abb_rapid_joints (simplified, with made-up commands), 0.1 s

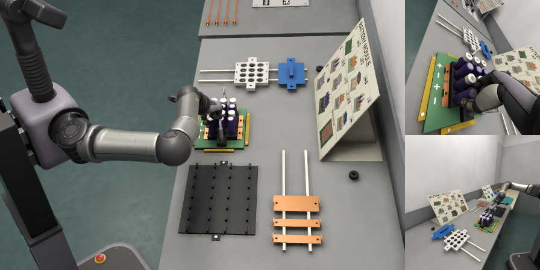R joints 106 58 66 117 -118 -53 61, 509 -125 78, -1 5 -100, 98 18 0, 10, tips 13 23 105, 13 53 105, 6 38 53, -8 36 47. Torso joints 759. Base. Camera -195 -1310 1263, 36 65 -67, 82 -56 -9
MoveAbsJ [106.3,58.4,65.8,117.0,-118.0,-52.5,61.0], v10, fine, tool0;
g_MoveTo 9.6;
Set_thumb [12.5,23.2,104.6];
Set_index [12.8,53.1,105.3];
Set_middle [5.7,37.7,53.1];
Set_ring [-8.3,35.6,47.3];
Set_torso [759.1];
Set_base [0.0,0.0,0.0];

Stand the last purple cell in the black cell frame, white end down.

MoveAbsJ [106.4,58.4,65.8,117.0,-117.9,-52.6,61.0], v10, fine, tool0;
g_MoveTo 0.0;
Set_thumb [12.5,26.2,103.6];
Set_index [12.8,50.1,104.3];
Set_middle [5.7,37.7,53.0];
Set_ring [-8.3,35.6,47.2];
Set_base [0.0,-0.2,0.0];
